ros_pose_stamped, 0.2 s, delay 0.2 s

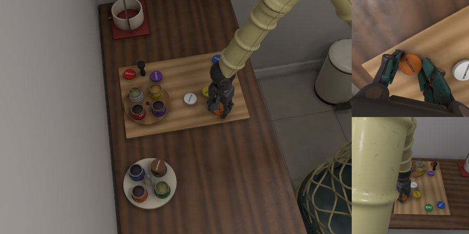R 558 -458 34, -1 0 -100, 51 -86 0, 49. Base. Camera 974 215 1341, -16 -47 -87, -91 41 -5
pose: {position: {x: 0.5578, y: -0.4585, z: 0.0344}, orientation: {x: 0.964, y: 0.264, z: -0.004, w: 0.001}}
gripper: {position: 0.0486}
base: {forward: 0.0000, left: 0.0000, turn_left: 0.000}

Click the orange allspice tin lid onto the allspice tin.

pose: {position: {x: 0.5806, y: -0.4490, z: 0.0536}, orientation: {x: 0.964, y: 0.264, z: -0.004, w: 0.002}}
gripper: {position: 0.0353}
base: {forward: 0.0002, left: 0.0000, turn_left: 0.000}
